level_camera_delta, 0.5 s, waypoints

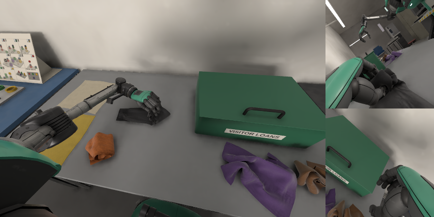R 473 196 142, 0 100 0, 11 0 99, 47, tips 15 16 124, 21 78 125, 4 78 125, -13 78 122, -27 80 109. L -60 444 375, 57 74 -37, -62 68 40, 8, tips 16 -40 122, 21 -63 125, 4 -63 125, -13 -59 122, -28 -61 109. Base. Head 19 40. Camera 480, -3 74 67, 100 5 0

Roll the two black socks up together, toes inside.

R500500501501500500501t500500500i500500500m500500500r500500500l500500500 L497503502503500505496t500503501i499502500m500500500r500496500l500495500 B500500500
